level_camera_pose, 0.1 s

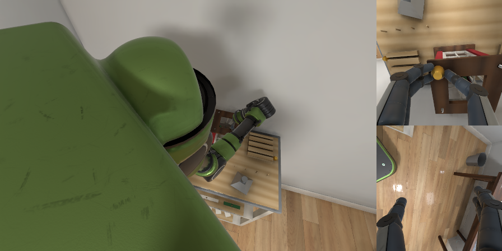R 404 887 -250, 43 90 2, 90 -43 3, 126, tips 0 -75 146, 12 74 147, -12 74 147. L 266 789 518, 3 100 -2, -89 4 45, 18, tips 0 17 145, 12 -19 146, -12 -17 146. Base. Head 68 55. Camera 998, 0 82 58, 100 0 0
R601722187543590502590457503126t500500500i500500500m500500500 L566697380503600498411504545018t500500500i500500500m500500500 B500500500 E500500

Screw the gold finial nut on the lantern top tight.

L566697380502600497442504581003t500492497i500505499m500504499
